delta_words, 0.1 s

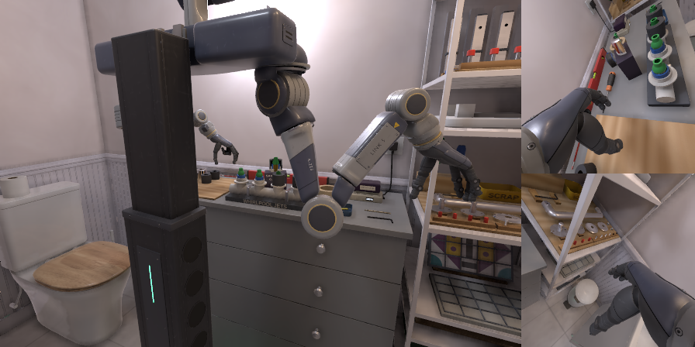R 424 200 603, -1 100 0, 100 1 2, 96, tips 15 -12 123, 21 106 124, 4 106 125, -13 107 122, -28 104 102. L -172 246 1261, 1 100 0, -98 1 -19, 69, tips 15 -5 124, 24 -89 126, 6 -89 125, -10 -40 66, -22 -39 59. Base. Camera 388, 0 24 97, 100 1 0

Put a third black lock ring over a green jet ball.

R right 0 L left 39 down 15 away 34 ccw 8 open 1t499500500i500500500m500499500r500500500l500500500 B500500500
